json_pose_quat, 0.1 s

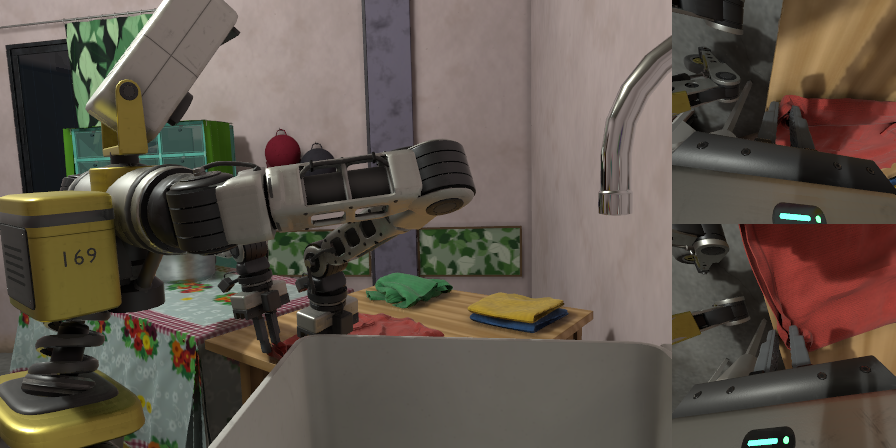R 325 -132 26, 9 12 -99, 99 5 10, 16. L 325 45 27, 11 -12 -99, 99 6 10, 17. Base. Camera -309 -838 400, 68 72 -12, 72 -69 -5
{"right": {"position": [0.325, -0.132, 0.026], "rotation": [0.008, -0.685, -0.724, -0.077], "gripper": 0.016}, "left": {"position": [0.325, 0.045, 0.027], "rotation": [0.080, 0.687, 0.723, -0.006], "gripper": 0.017}, "base": [0.000, 0.000, 0.000]}

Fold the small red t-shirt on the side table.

{"right": {"gripper": 0.017}}
